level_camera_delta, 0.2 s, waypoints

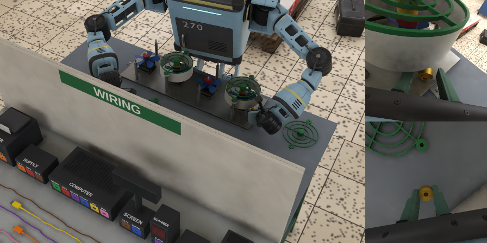R -264 1379 1315, 0 100 0, 39 0 -92, 25. L 327 1416 1404, -15 51 85, 98 0 17, 42. Base. Camera 1445, 1 73 69, 100 -1 0

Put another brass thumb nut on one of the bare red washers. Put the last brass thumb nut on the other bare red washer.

R500500500500500500492 L500500500500500500476 B500500500
